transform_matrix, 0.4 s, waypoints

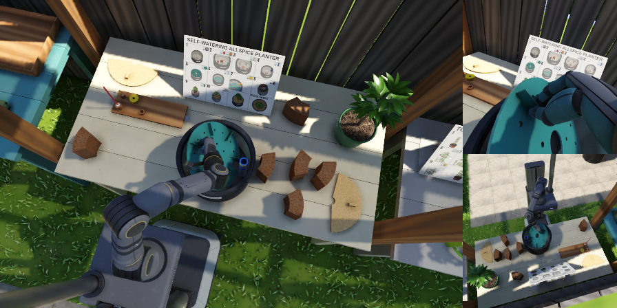R 486 -83 270, 9 54 -84, 100 -5 7, 0, tips 12 34 104, 18 43 105, 4 43 105. Base. Camera 166 -284 1395, 27 7 -96, 24 -97 0
matrix: 0.007 0.996 0.090 0.486 0.840 -0.055 0.540 -0.083 0.543 0.072 -0.837 0.270; gripper: 0.000; thumb: 0.012 0.034 0.104; index: 0.018 0.043 0.105; middle: 0.004 0.043 0.105
base: 0.000 0.000 0.000

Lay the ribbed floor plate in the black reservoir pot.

matrix: 0.008 0.996 0.091 0.487 0.843 -0.056 0.535 -0.092 0.538 0.073 -0.840 0.204; thumb: 0.018 0.069 0.081; index: 0.015 0.018 0.088; middle: 0.005 0.027 0.094
